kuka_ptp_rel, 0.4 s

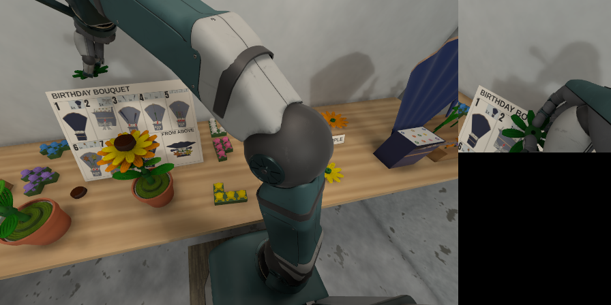R joints -41 11 61 62 42, 480 404 336, -7 47 -88, 99 14 0, 7, tips 18 30 107, 18 60 108, 6 44 71. Torso joints 318. Base. Head -12 49. Camera 17 157 507, 65 -13 -75, -20 -98 0

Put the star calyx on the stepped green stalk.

PTP_REL {A1 -9.20, A2 4.97, A3 -6.43, A4 1.77, A5 -0.05}
GRIP(4.8)
